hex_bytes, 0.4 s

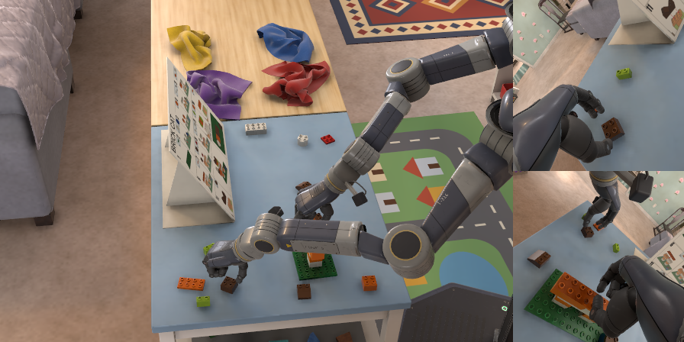R 121 1289 1229, 0 100 -1, -99 0 -17, 0, tips 17 37 106, 18 57 108, 7 43 73, -10 40 63, -21 40 57. L -82 1326 1120, 0 100 0, 90 0 -44, 43, tips 15 -18 124, 24 -76 125, 6 -75 125, -10 -40 66, -22 -39 59. Base. Camera 2138, -1 66 75, 100 1 0

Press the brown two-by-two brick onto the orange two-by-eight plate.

7FA7FE7AA800800800FF78008008008008008007F481080C80180280F7FC7FD8108008008008008008008E8800800800800800800800800800800800800800800800800800800
